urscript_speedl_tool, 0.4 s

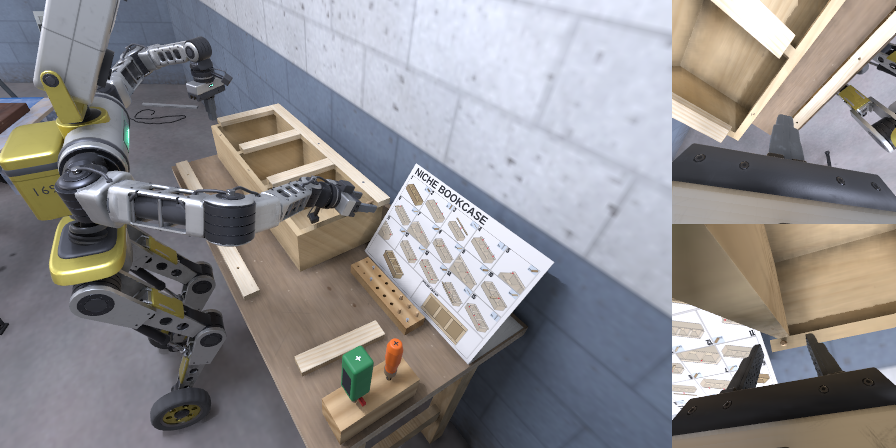R 86 651 830, 74 50 46, -53 0 85, 59. L -407 556 1167, -1 100 0, -55 -1 -84, 0. Base. Camera 810, 0 66 75, 100 -1 0

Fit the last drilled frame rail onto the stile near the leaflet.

speedl(in_tool([-0.028, -0.012, -0.099, 0.01, 0.05, 0.14]), a=5) # right
rq_move(117) # right
speedl(in_tool([0.000, 0.000, 0.000, 0.00, 0.00, 0.00]), a=5) # left
rq_move(255) # left
set_base([0.000, 0.000, 0.000])
